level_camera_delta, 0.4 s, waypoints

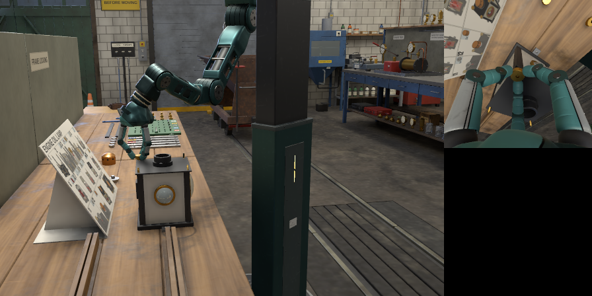R -256 331 1313, 1 100 0, 98 -1 21, 20, tips 0 -19 152, 15 9 151, -16 9 152. Base. Camera 517, 0 23 97, 100 1 0

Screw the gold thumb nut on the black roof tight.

R499500498501596500484t500513494i483490491m517490490 B500500500
